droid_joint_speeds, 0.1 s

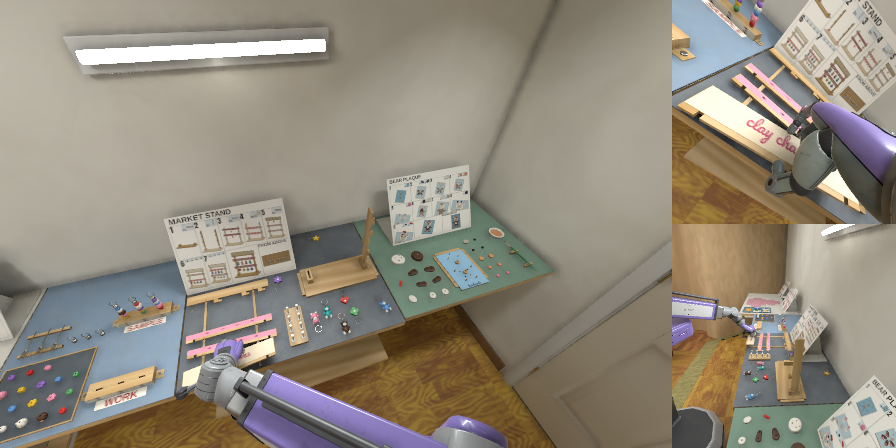R joints -67 72 27 -36 -51 65, 353 499 32, 0 0 -100, 94 34 0, 21, tips 17 20 107, 17 80 106, 7 32 70, -8 29 64, -17 30 57. Torso joints 689. Base. Camera 63 175 877, 74 2 -67, 2 -100 0

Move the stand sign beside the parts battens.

[0.00, -0.10, 0.012, -0.03, 0.11, 0.03, 0.93, 0.000, 0.000, 0.000, 0.000, 0.000, 0.000, 0.000, 0.000, 0.000, 0.000, 0.000, 0.000, 0.000, 0.000, 0.000, 0.000, 0.000, 0.000, 0.00]
